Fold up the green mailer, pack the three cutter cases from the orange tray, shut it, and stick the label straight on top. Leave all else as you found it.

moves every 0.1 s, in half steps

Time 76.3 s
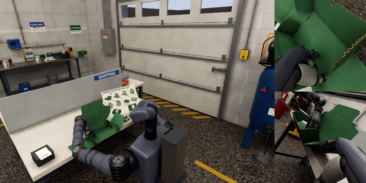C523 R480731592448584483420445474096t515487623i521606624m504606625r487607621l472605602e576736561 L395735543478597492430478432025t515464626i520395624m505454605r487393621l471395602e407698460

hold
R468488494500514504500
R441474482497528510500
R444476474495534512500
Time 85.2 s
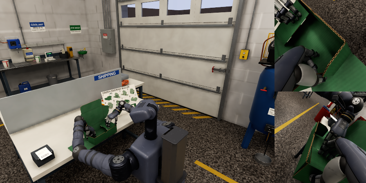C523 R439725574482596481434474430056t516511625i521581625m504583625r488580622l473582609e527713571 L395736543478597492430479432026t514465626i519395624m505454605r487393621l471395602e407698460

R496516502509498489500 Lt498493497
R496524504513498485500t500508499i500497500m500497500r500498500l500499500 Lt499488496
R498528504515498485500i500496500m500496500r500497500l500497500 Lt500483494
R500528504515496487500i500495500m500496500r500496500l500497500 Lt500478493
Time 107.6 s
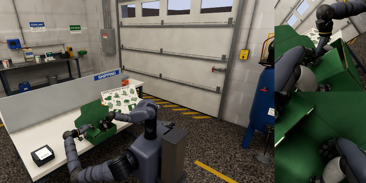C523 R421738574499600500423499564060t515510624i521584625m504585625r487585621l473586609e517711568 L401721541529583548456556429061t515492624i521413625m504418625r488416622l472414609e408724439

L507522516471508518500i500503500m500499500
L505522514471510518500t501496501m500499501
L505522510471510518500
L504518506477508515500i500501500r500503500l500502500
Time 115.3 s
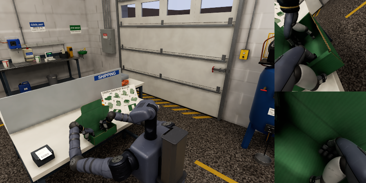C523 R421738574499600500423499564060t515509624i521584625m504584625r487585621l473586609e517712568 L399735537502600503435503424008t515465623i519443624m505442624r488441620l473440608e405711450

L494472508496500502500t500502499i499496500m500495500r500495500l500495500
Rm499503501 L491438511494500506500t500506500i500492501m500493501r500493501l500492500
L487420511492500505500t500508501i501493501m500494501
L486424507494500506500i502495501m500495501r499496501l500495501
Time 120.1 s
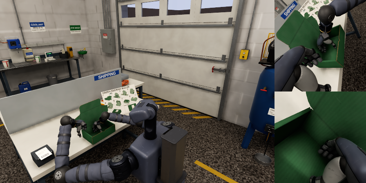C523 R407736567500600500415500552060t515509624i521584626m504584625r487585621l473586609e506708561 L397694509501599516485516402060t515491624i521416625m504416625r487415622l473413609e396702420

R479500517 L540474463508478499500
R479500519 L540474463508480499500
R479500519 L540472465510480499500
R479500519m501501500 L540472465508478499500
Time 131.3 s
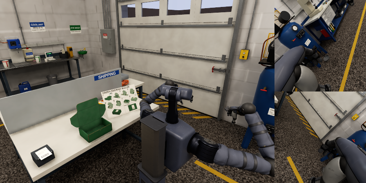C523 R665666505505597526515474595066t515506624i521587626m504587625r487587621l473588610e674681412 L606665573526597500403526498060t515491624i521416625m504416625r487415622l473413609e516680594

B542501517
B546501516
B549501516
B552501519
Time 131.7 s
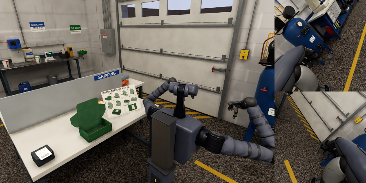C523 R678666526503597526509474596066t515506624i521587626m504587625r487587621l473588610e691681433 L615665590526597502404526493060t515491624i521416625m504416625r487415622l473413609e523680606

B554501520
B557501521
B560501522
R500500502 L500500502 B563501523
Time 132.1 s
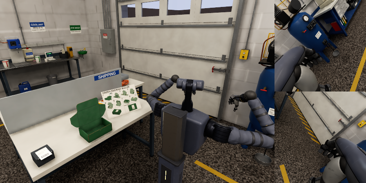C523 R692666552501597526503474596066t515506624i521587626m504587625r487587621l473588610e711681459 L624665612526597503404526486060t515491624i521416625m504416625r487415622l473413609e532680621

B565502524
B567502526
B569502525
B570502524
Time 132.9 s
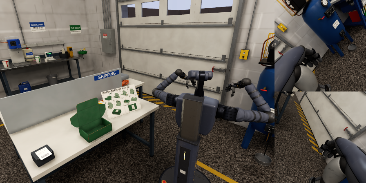C523 R718666620497597526488474596066t515506624i521587626m504587625r487587621l473588610e751681530 L642665668525597507408526471060t515491624i521416625m504416625r487415622l473413609e549680661

B574502527
B574502527
B575502527
B574502527
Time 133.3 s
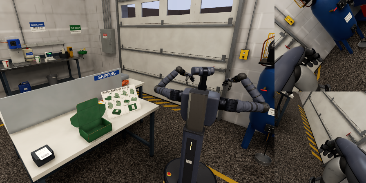C523 R728666657495597526479474594066t515506624i521587626m504587625r487587621l473588610e768681570 L648665698524597510411526463060t515491624i521416625m504416625r487415622l473413609e556680683

B573502527
B573502527
B572502526
B570502525
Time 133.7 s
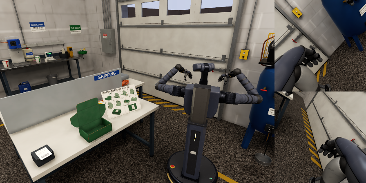C523 R734666694493597525472474592066t515506624i521587626m504587625r487587621l473588610e782681611 L651665728523597511414526456060t515491624i521416625m504416625r487415622l473413609e560680706

B568502525
B567502524
B565502523
B563502522
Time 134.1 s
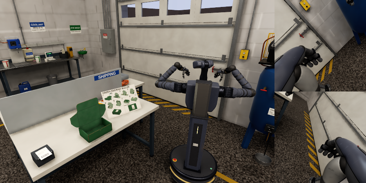C523 R737666727491597524465474590066t515506624i521587626m504587625r487587621l473588610e791681649 L651666756522597513418526449060t515491624i521416625m504416625r487415622l473413609e563680727

B560502521
B557501520
B554501519
B552501519
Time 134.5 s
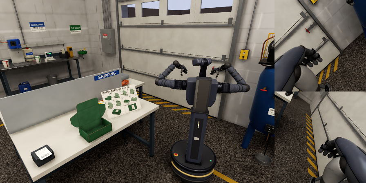C523 R737666753490597524460474588066t515506624i521587626m504587625r487587621l473588610e796681683 L650666776521597514421526445060t515491624i521416625m504416625r487415622l473413609e564680745

R500500498 L500500498 B549501518
B545501516
B541501515
B538501513
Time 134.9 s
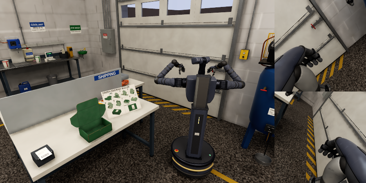C523 R736666779488597523454474585066t515506624i521587626m504587625r487587621l473588610e799681710 L648666797520597516424526440060t515491624i521416625m504416625r487415622l473413609e563680759

B534501511
B530501510
B526501508
B522500505
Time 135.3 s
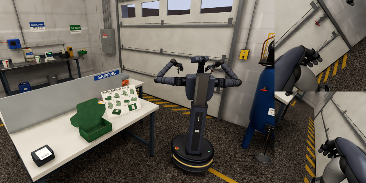C523 R735666794487597523451474583066t515506624i521587626m504587625r487587621l473588610e800681728 L646666809520597516426526438060t515491624i521416625m504416625r487415622l473413609e563680768

B518500504
B514500504
B510500504
B506500503
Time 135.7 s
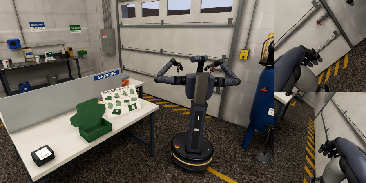C523 R735666800487597523451474583066t515506624i521587626m504587625r487587621l473588610e801681735 L646666814520597516427526437060t515491624i521416625m504416625r487415622l473413609e563680774

hold
hold
B500500500
B503500502
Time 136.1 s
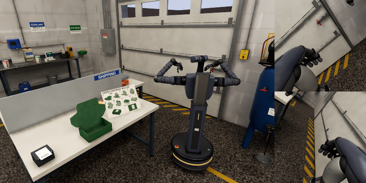C523 R735666800487597523451474583066t515506624i521587626m504587625r487587621l473588610e801681736 L646665814520597517427526437060t515491624i521416625m504416625r487415622l473413609e563680774

B507500506
B513500511
B520500515
B526500519
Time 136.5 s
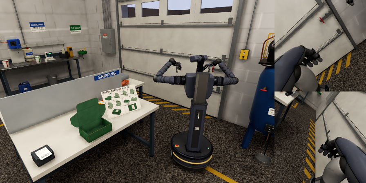C523 R731666809486596522447474581066t515506624i521587626m504587625r487587621l473588610e800681746 L641665820519597518429526434060t515491624i521416625m504416625r487415622l473413609e561680776

B531501523
B537501528
R498500502 B542501532
L498502502 B547501536
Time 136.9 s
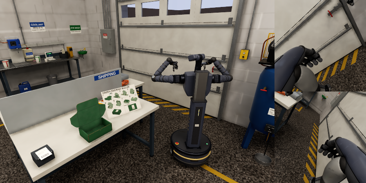C523 R721666831484597521440474576066t515506624i521587626m504587625r487587621l473588610e796681773 L631665833517597519436526428060t515491624i521416625m504416625r487415622l473413609e555680782

B551502541
R498500502 B555502545
B559502548
B562503550
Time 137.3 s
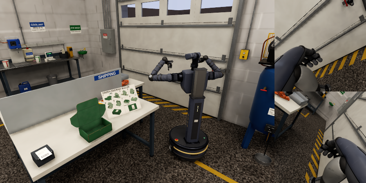C523 R703666862481597518430474567066t515506624i521587626m504587625r487587621l473588610e786681813 L614665851515597521447526420060t515491624i521416625m504416625r487415622l473413609e546680789

L498500502 B565503554
B568504555
B570504556
B571504556
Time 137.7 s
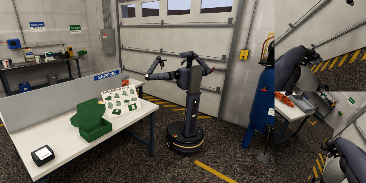C523 R675666895479597515420474553066t515506624i521587626m504587625r487587621l473588610e765681861 L588666869511597524461526411060t515491624i521416625m504416625r487415622l473413609e533680796

R498500500 B572504556
B572504558
B572504558
B571504557
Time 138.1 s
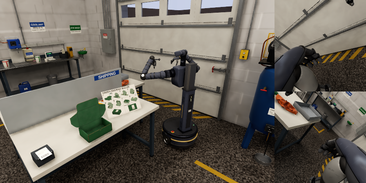C523 R640666925476597511411474538066t515506624i521587626m504587625r487587621l473588610e735681906 L560666883506597525478526406060t515491624i521416625m504416625r487415622l473413609e518680802

L498500498 B570504556
B569504555
B567504553
B564504551
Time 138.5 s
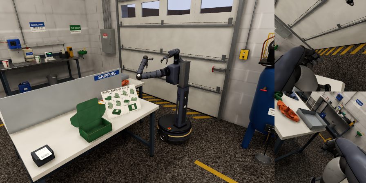C523 R602666946475597506406474522066t515506624i521587626m504587625r487587621l473588610e699681945 L530666892502597526494526404060t515491624i521416625m504416625r487415622l473413609e503680804

B560503547
B556503544
B553503541
B549503538
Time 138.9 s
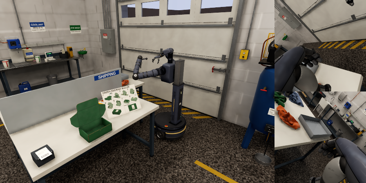C523 R569666958474597503404474509066t515506624i521587626m504587625r487587621l473588610e663681971 L505666894498597526508526404060t515491624i521416625m504416625r487415622l473413609e491680803

B544502532
B538502527
L504498498 B533501523
B528501518
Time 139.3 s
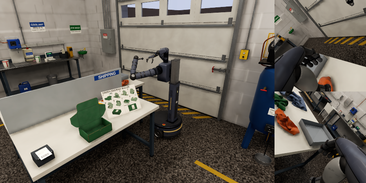C523 R548666963474597500403474500066t515506624i521587626m504587625r487587621l473588610e637681987 L490666894496597525516526405060t515491624i521416625m504416625r487415622l473413609e483680802

R504498500 L504498500 B522501513
B516501509
B510500505
L504498498 B504500502
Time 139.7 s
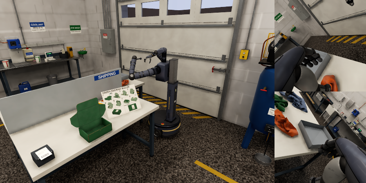C523 R538666966474597500403474497066t515506624i521587626m504587625r487587621l473588610e627681992 L483666895495597525520526405060t515491624i521416625m504416625r487415622l473413609e478680803

hold
hold
hold
hold
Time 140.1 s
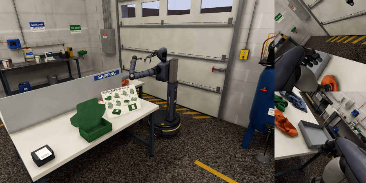C523 R539666966474597500403474497066t515506624i521587626m504587625r487587621l473588610e627681992 L483666895495597525520526405060t515491624i521416625m504416625r487415622l473413609e478680803

hold
hold
hold
hold
hold
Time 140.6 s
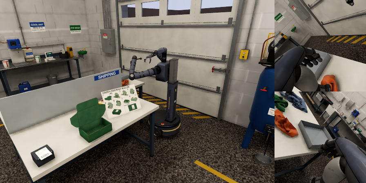C523 R539666966474597500403474497066t515506624i521587626m504587625r487587621l473588610e626681993 L483666895495597525520526405060t515491624i521416625m504416625r487415622l473413609e478680803

L514534473505512492500
L528566446507524484500
L530574436509528481500
L528570440509528481500e563512386
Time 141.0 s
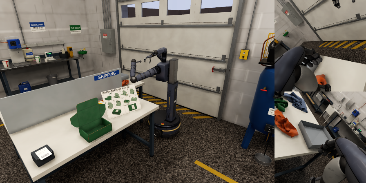C523 R539666966474597500404474497066t515506624i521587626m504587625r487587621l473588610e626681993 L488677886508595530509529405060t515491624i521416625m504416625r487415622l473413609e486687786

L525564448507524484500
L523556455507520486500
L523552459507520486500e547508451
L517554449503518488500e546552473
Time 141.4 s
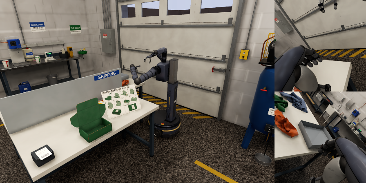C523 R539666966474597500404474497066t515506624i521587626m504587625r487587621l473588610e626681993 L494689875523592533496534406060t515491624i521416625m504416625r487415622l473413609e499687768

L510558435499514492500e553576481
L493550421490504503500
L476534412481494515500
L466526410475488520500
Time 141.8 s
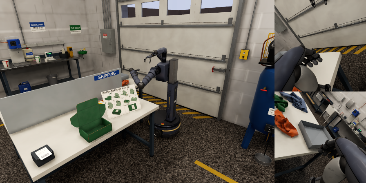C523 R539666966474597500403474497066t515506624i521587626m504587625r487587621l473588610e626681993 L493699859522594527492529405060t515491624i521416625m504416625r487415622l473413609e510700763

L462524409475486522500
L460524409474484524500
L460524407474484524500
L462524407474486524500
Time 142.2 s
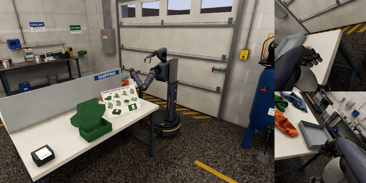C523 R539666966474597500403474497066t515506624i521587626m504587625r487587621l473588610e626681993 L483704838503599512500512401060t515491624i521416625m504416625r487415622l473413609e519706760

L462524409475486522500
L460526409473484522500
L460526409474484524500
L462526407474484524500e543508487
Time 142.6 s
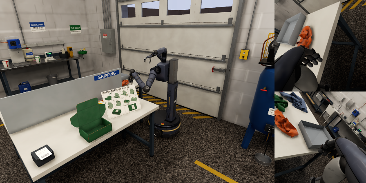C523 R539666966474597500403474497066t515506624i521587626m504587625r487587621l473588610e626681993 L474710818485599493510495401060t515491624i521416625m504416625r487415622l473413609e527710759

L462526407475484522500e545500483
L460526409475484522500e541506489
L460526409476484525500e540512495
L460526409476484525500
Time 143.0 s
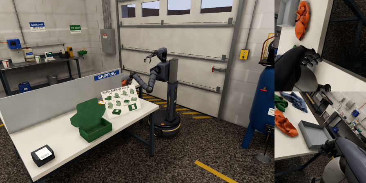C523 R539666966474597500404474497066t515506624i521587626m504587625r487587621l473588610e626681993 L465715797470592474523480405060t515491624i521416625m504416625r487415622l473413609e537711756

L460526409476484525500
L455524413481482521500
L447522416489480515500
L437518420503478508500
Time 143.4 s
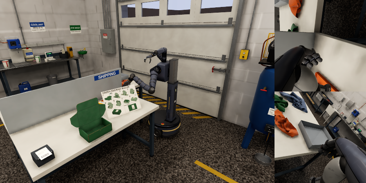C523 R539666966474597500404474497066t515506624i521587626m504587625r487587621l473588610e626681993 L455719777462582458539473412060t515491624i521416625m504416625r487415622l473413609e543714756

L429514425516474501500
L445508448514480499500
L475502480
hold
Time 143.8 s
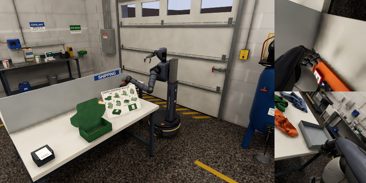C523 R538666966474597500403474497066t515506624i521587626m504587625r487587621l473588610e626681993 L444722766467586460550480416060t515491624i521416625m504416625r487415622l473413609e537712757

hold
hold
L500502500
L500502500
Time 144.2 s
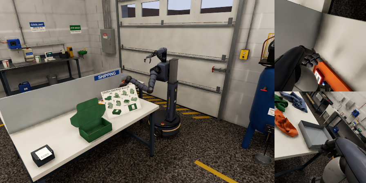C523 R539666966474597500403474497066t515506624i521587626m504587625r487587621l473588610e626681993 L444721766467585460550480416060t515491624i521416625m504416625r487415622l473413609e537712757

L500502502
hold
hold
L472502470510490499500
